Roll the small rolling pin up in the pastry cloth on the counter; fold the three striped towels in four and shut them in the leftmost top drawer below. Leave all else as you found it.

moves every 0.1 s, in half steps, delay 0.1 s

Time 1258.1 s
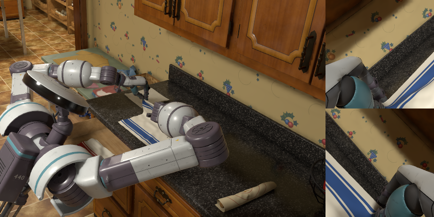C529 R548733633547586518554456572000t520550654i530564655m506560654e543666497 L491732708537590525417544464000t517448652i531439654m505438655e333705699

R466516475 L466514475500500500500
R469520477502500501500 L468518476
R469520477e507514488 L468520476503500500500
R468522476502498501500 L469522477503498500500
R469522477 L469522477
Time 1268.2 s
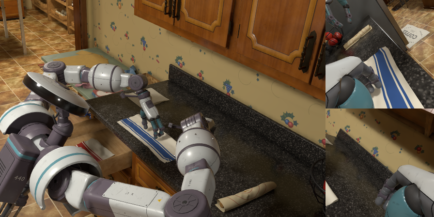C529 R556722584515595527546469583027t521534653i529582654m506581655e526681433 L501754658510599507440501580077t521490653i530394655m505394654e375705705

L500518503
L500518503
L500514500
L501510498
hold
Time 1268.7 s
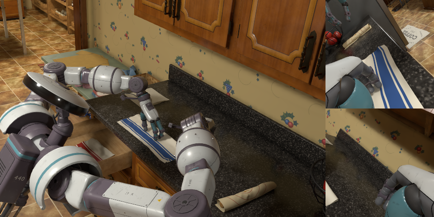C529 R556722584515595527546469583027t521534653i529582654m506581655e526681433 L501757658510599505440502580077t521490653i530394655m505394654e375706705

L502508501
Lt501499500
hold
Lt501499501
Lt502498501
L500506500
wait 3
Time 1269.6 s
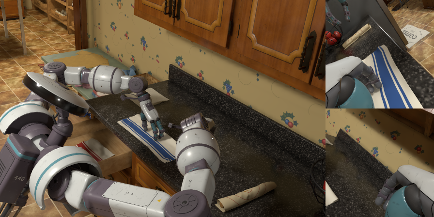C529 R556722584515595527546469583027t521534653i529582654m506581655e526681433 L501757658510599506440501580077t521491654i530394655m505394654e375706705

L502508501t502498500
Li500499500
hold
L500506500t501497500i500503500m500503500
Lt500496500i500505500m500505500
L500508500t500496500
Lt500496500i500505500m500505500
Lt501495500i500505500m500505500
Li500505500m500505500
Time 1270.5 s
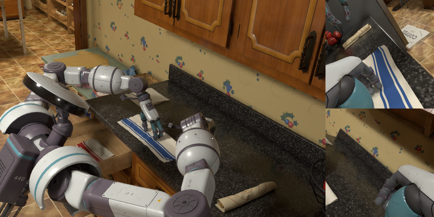C529 R556722584515595527546469583027t521534653i529582654m506581655e526681433 L501757658510599506440502580071t521489653i530397655m505399654e375706705

Lt501495500i500505500m500505500
Lt501495500i500505500m500505500
Lt501495500i500505500m500505500
Lt501495500i500505500m500505500
Lt501495500i500505500m500505500
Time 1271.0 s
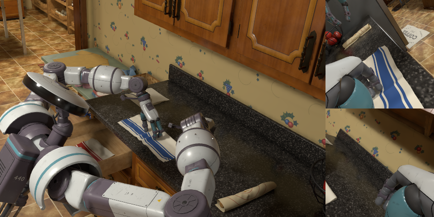C529 R556722584515595527546469583027t521534653i529582654m506581655e526681433 L501757658510599506440502580060t521485653i530403655m506408654e375706705

L502506501t501495500i500505500m500505500
Lt501495500i500505500m500505500
L502508501t500495500i500505500m500505500
Lt500495500i500505500m500505500
L499508502t500495500i500505500m500505500
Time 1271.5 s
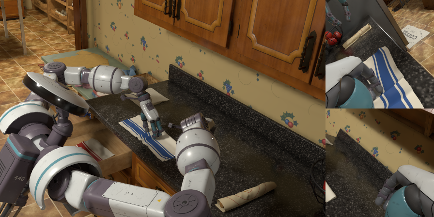C529 R556722584515595527546469583027t521534653i529582654m506581655e526681433 L502757658510599505440502580048t521480653i529408655m506416654e375706705

Lt501495500i500505500m500505500
Lt501495500i500505500m500505500
Lt501494500i500505500m500505500
Lt501494500i501505500m500505500
Lt501494500i501505500m500505500
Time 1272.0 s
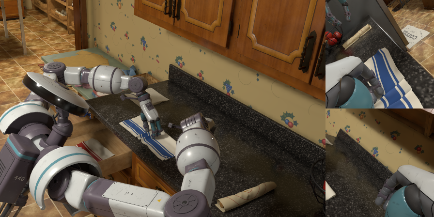C529 R556722584515595527546469583027t521534653i529582654m506581655e526681433 L501757658510599505440502580035t521474653i529415655m506423655e375706705

L502506501t500494500i500505500m500505500
Lt500494500i500505500m500506500
L500508500t500494500i500505500m500506500
Lt500494500i500506500m500506500
Lt501494500i500506500m500506500
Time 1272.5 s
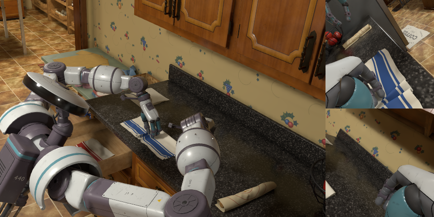C529 R556722584515595527546469583027t521534653i529582654m506581655e526681433 L501757658510599505440502580021t521467653i530422655m506431655e375706705

L500508503t501494500i500506500m500506500
L500508503t501493499i500506499m500506499
Lt501492500i500507500
Lt501492499i500507499
Lt501493500i500501500
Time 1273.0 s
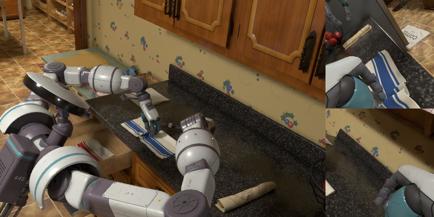C529 R556722584515595527546469583027t521534653i529582654m506581655e526681433 L501756658510599505440502580007t521461654i530429655m505438655e375706705

Lt500492499
Lt501486496i500509497m501505498
Lt503474491i500518494m501510496
Lt505465485i499525490m502513493
L500506500
hold
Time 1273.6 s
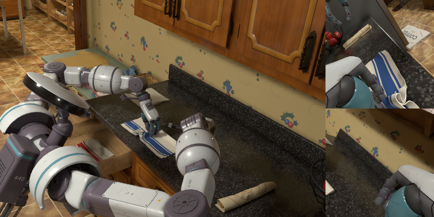C529 R556722584515595527546469583027t521534653i529582654m506581655e526681433 L501756658510599505440502580000t521457654i531435654m506437656e375706705

L500508500
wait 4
L499504502
L499500502
L500494500
L500490500
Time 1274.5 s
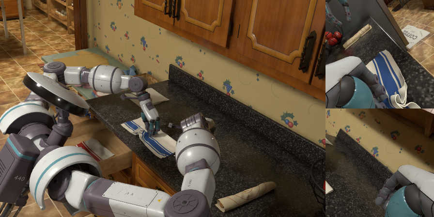C529 R556722584515595527546469583027t521534653i529582654m506581655e526681433 L501756658510599505440502580000t523457654i534436654m510436656e375706705

L500486500
L500484500
L500482500500500503500
L500482500
L500482500
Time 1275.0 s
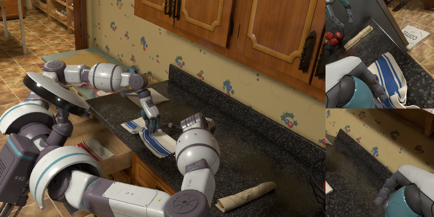C529 R556722584515595527546469583027t521534653i529582654m506581655e526681433 L501753658510599505439502580000t522457654i534436654m510436656e375704705

L500482500
L500482500
L500482500
L500482500
L500482500
